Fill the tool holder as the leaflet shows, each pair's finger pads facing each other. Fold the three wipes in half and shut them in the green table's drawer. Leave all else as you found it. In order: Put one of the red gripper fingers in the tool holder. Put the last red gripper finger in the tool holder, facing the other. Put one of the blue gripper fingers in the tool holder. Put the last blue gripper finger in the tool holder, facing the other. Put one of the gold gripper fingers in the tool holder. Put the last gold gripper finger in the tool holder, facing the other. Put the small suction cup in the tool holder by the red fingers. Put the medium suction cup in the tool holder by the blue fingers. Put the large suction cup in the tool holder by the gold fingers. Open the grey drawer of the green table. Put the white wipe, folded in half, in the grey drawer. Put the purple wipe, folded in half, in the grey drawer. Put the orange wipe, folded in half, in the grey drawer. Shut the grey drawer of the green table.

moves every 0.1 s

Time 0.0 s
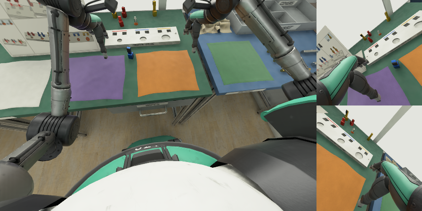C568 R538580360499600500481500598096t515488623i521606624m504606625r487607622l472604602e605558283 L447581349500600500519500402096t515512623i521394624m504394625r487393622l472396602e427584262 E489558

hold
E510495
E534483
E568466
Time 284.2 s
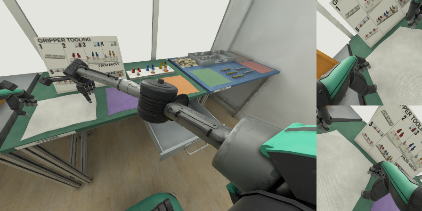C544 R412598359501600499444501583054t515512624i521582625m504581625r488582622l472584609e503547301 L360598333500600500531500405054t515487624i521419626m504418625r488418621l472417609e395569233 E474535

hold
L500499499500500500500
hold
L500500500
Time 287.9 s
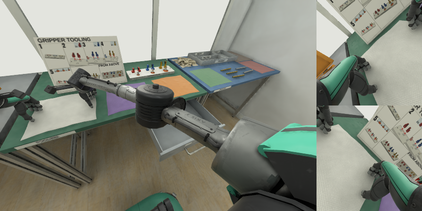C544 R411607358500600500444500583054t515512624i521582625m504581625r488582622l472584609e501550299 L360607333500600500531500405054t515487624i521419626m504418625r488418621l472417609e396571232 E474535

R500501500 L500501500
R500501500
hold
L501500499
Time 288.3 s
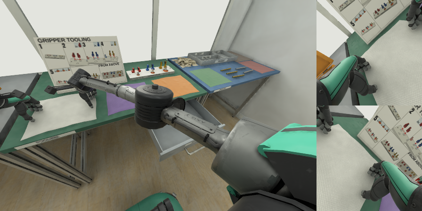C544 R411607358500600500444500583054t515512624i521582625m504581625r488582622l472584609e500550298 L360607333500600500531500405054t515487624i521419626m504418625r488418621l472417609e396571233 E474535

hold
L500500500
hold
Rm500501500
R501501500 L500501500
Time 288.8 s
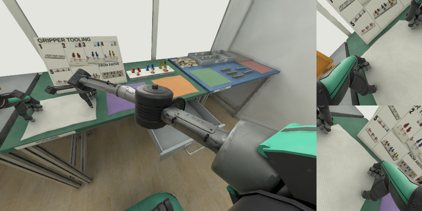C544 R411607358500600500444500583054t515512624i521582625m504581625r488582622l472584609e500550298 L360607333500600500531500405054t515487624i521419626m504418625r488418621l472417609e396571232 E474535

R501502500 L500502500
hold
R500502500
hold
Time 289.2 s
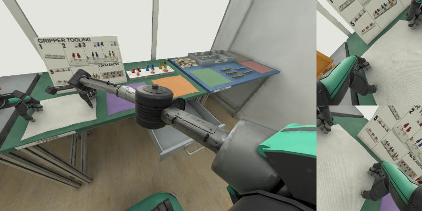C544 R411607358500600500444500583054t515513624i521582625m504582625r488582622l472584609e500550298 L360607334500600500531500405054t515487624i521419626m504419625r488418621l472417609e396571233 E474535

hold
Rt500503500i500497500m500498500r500497500l500498500 Lt500497500i500503500m500503501r500503500l500502500
Rt500508500i500492500m500492500r500492500l500492500 Lt500492500i500508500m500508500r500508500l500507500
Rt500512500i500488500m500488500r500488500l500489500 Lt500488500i500512500m500512500r500512500l500511500
Rt500512500i500488500m500488500r500489500l500489500 Lt500489500i500511500m500513500r500511500l500511500
